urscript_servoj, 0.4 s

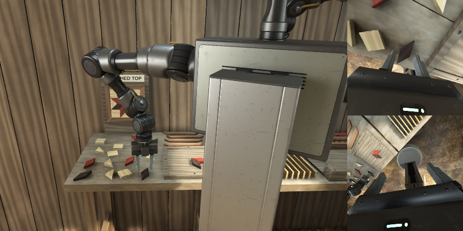R joints 131 0 -88 121 -68 35 -142, 316 13 453, 0 0 -100, 0 -100 0, 110. L joints 58 90 -129 130 -25 -38 -35, 135 465 43, 0 0 -100, 63 -78 0, 47. Torso joints 863. Base. Camera -673 -91 654, 83 43 -35, 46 -89 2
servoj([2.2858, 0.0057, -1.5337, 2.1063, -1.1839, 0.6195, -2.4722]) # right
rq_move(0) # right
servoj([1.0154, 1.5625, -2.2440, 2.2746, -0.4359, -0.6614, -0.6095]) # left
rq_move(147) # left
set_torso([0.863])
set_base([0.000, 0.000, 0.0000])

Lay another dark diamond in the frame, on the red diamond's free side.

servoj([2.2878, 0.0064, -1.5311, 2.1077, -1.1839, 0.6214, -2.4699]) # right
servoj([0.8363, 1.5006, -2.1248, 2.2073, -0.3631, -0.6490, -0.6194]) # left
set_base([0.000, 0.000, -0.0002])
